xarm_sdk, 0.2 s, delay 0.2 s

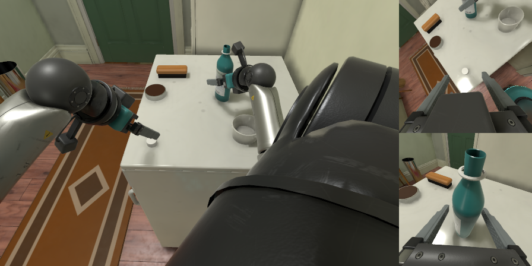R 365 -597 69, 72 -44 -54, -52 -85 0, 80. L 371 -250 133, 19 -51 -84, -98 -3 -20, 80. Camera 57 -63 484, 40 -53 -75, -80 -60 0
right.set_servo_cartesian([365.4, -597.1, 68.9, 179.9, -57.2, -31.6])
right.set_gripper_position(850)
left.set_servo_cartesian([370.6, -250.3, 132.9, -166.6, -30.6, -95.1])
left.set_gripper_position(849)

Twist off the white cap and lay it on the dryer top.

right.set_servo_cartesian([345.2, -584.3, 75.4, 179.9, -57.3, -31.6])
